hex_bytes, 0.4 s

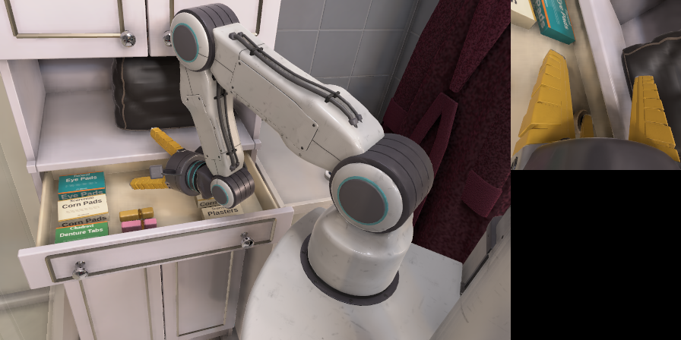R -167 544 705, -73 30 62, -10 -93 34, 100. Camera 1395, 7 61 79, 99 -11 0

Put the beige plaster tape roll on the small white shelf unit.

9EC708718A1E8AA798000
